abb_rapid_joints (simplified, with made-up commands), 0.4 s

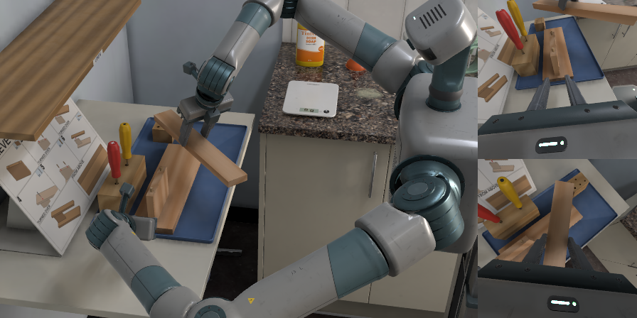R joints 113 29 -113 111 -99 88 124, 636 -198 172, 33 -33 -89, -70 -71 0, 54. L joints 65 36 -66 82 -67 60 -57, 695 59 84, 3 -82 -57, -100 -4 0, 40. Torso joints 740. Base. Camera 201 1258 1136, 17 -81 -56, -98 -21 0
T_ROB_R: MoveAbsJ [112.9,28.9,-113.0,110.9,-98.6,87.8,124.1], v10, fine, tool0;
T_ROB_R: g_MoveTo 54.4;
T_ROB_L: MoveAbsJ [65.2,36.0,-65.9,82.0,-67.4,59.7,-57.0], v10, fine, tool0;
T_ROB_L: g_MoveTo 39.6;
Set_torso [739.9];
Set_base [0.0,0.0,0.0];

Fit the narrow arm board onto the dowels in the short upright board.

T_ROB_R: MoveAbsJ [110.9,23.6,-113.0,98.3,-93.0,93.3,134.7], v150, fine, tool0;
T_ROB_R: g_MoveTo 44.4;
Set_base [0.0,0.2,0.0];
